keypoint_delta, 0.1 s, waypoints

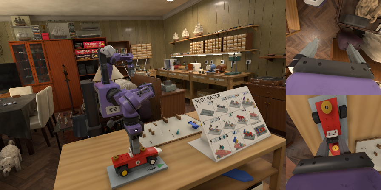R -70 385 599, -1 100 0, -37 -1 93, 33. L -156 205 1832, 0 100 0, -40 0 92, 94. Base. Camera 492, -2 24 97, 100 9 0

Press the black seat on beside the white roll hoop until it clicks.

R500510501497500509506501489 L500500500 B501500500
